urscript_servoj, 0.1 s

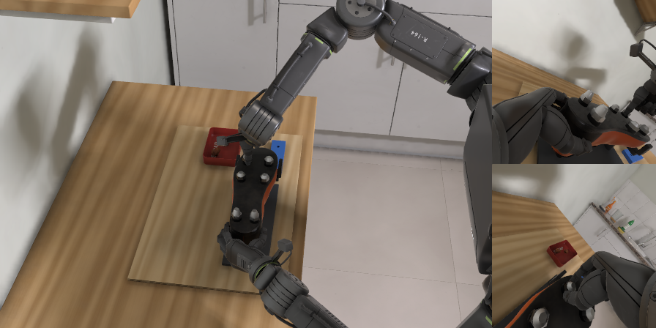R joints 112 26 -136 93 82 -80 138, 557 -235 149, 1 1 -100, 27 -96 0, 6, tips 12 26 104, 13 51 105, 5 38 52, -9 35 47, -18 35 43. L joints 18 15 -34 93 62 -28 42, 533 -56 107, -1 -97 -26, -100 0 0, 59, tips 12 -5 105, 18 -77 106, 4 -77 105, -11 -75 103, -23 -73 92. Torso joints 715. Base. Camera 408 816 1118, 10 -72 -68, -99 -14 0
servoj([1.9579, 0.4506, -2.3686, 1.6276, 1.4372, -1.4028, 2.4127]) # right
rq_move(236) # right
set_thumb([0.012, 0.026, 0.104]) # right
set_index([0.013, 0.051, 0.105]) # right
set_middle([0.005, 0.038, 0.052]) # right
set_ring([-0.009, 0.035, 0.047]) # right
set_little([-0.018, 0.035, 0.043]) # right
servoj([0.3216, 0.2589, -0.5997, 1.6285, 1.0747, -0.4924, 0.7261]) # left
rq_move(67) # left
set_thumb([0.012, -0.005, 0.105]) # left
set_index([0.018, -0.077, 0.106]) # left
set_middle([0.004, -0.077, 0.105]) # left
set_ring([-0.011, -0.075, 0.103]) # left
set_little([-0.023, -0.073, 0.092]) # left
set_torso([0.715])
set_base([0.000, 0.000, 0.0000])

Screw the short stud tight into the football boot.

servoj([1.9878, 0.3933, -2.4300, 1.5903, 1.5308, -1.3855, 2.4436]) # right
rq_move(240) # right
set_index([0.013, 0.052, 0.105]) # right
set_middle([0.005, 0.037, 0.053]) # right
set_ring([-0.008, 0.034, 0.048]) # right
set_little([-0.018, 0.034, 0.044]) # right
servoj([0.3215, 0.2596, -0.6007, 1.6295, 1.0772, -0.4912, 0.7232]) # left
rq_move(115) # left
set_thumb([0.013, -0.036, 0.100]) # left
set_index([0.017, -0.063, 0.106]) # left
set_middle([0.003, -0.066, 0.104]) # left
set_ring([-0.011, -0.071, 0.103]) # left
set_little([-0.024, -0.074, 0.092]) # left
